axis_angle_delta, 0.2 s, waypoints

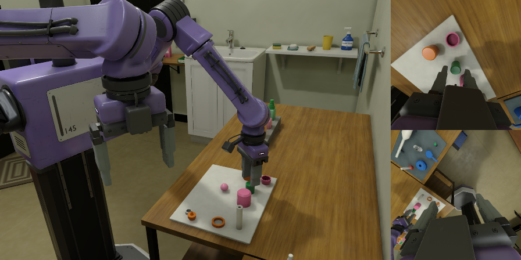R 556 -150 329, 0 0 -100, -36 -93 0, 94. L 505 281 61, 0 0 -100, 89 -45 0, 40. Base. Camera 921 -404 595, -62 66 -43, 74 67 -3

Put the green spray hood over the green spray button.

right position: 0.0 0.0 0.0
left position: 0.0 0.0 -2.4; rotation: -0.08 -0.89 -0.44 0.1
base: 0.0 0.0 0.0
